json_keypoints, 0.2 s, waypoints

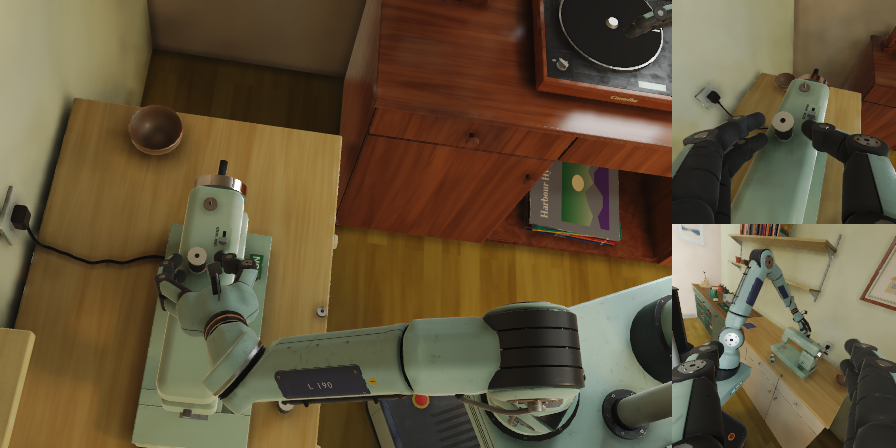R 405 -67 592, -31 93 -21, 91 36 19, 152, tips 0 -92 177, 15 90 178, -15 90 178. L 390 670 324, 77 0 -64, 0 -100 0, 45, tips 0 34 176, 15 -33 178, -15 -33 178. Camera -8 758 1429, 34 -26 -91, -32 -94 15
{"right": {"points": [442.8, -178.4, 617.6, 326.4, -98.0, 575.3, 484.0, -36.9, 608.6], "thumb": [0.0, -91.8, 176.7], "index": [15.2, 90.1, 178.2], "middle": [-15.2, 90.1, 178.2]}, "left": {"points": [297.3, 670.7, 400.9, 389.7, 637.7, 324.3, 389.9, 702.9, 324.4], "thumb": [0.0, 34.5, 176.1], "index": [15.2, -33.2, 177.9], "middle": [-15.2, -33.2, 177.9]}}

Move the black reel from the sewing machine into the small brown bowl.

{"right": {"points": [442.9, -178.5, 617.6, 326.4, -98.1, 575.4, 483.9, -36.8, 608.7]}, "left": {"points": [307.9, 670.5, 391.9, 400.4, 641.6, 315.4, 400.5, 699.5, 315.6], "thumb": [0.0, 31.2, 175.6], "index": [15.2, -29.9, 177.4], "middle": [-15.2, -29.9, 177.4]}}
